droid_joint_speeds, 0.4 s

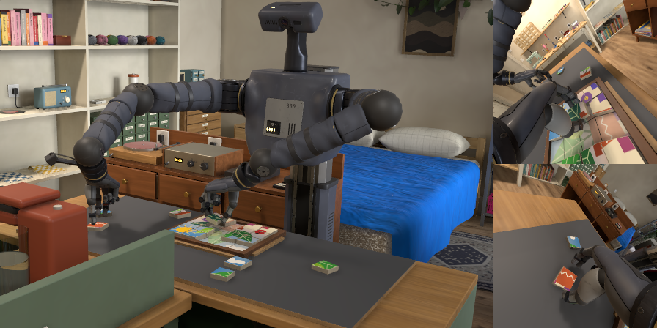R joints 93 23 -121 48 -71 107 -6, 576 -314 47, -1 0 -100, -89 -45 0, 60, tips 15 9 125, 24 84 126, 7 84 126, -10 40 66, -22 39 60. L joints 99 29 -122 111 118 -14 -36, 415 -40 55, 0 -22 -98, 0 98 -22, 31, tips 15 -25 124, 24 -71 125, 6 -71 125, -10 -43 56, -22 -42 51. Torso joints 695. Base. Camera 1718 781 540, -85 -48 -22, -50 87 3

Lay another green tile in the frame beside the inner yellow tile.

[-0.02, -0.01, 0.00, -0.08, 0.00, 0.01, -0.03, 0.38, 0.000, 0.000, 0.000, 0.000, 0.000, 0.000, 0.000, 0.000, 0.000, 0.000, 0.000, 0.000, 0.000, 0.000, 0.000, 0.02, -0.05, -0.03, -0.01, -0.02, 0.06, 0.07, 0.83, 0.000, 0.000, 0.000, 0.000, 0.000, 0.000, 0.000, 0.000, 0.000, 0.000, 0.000, 0.000, 0.000, 0.000, 0.000, 0.000, 0.000, 0.000, 0.000]
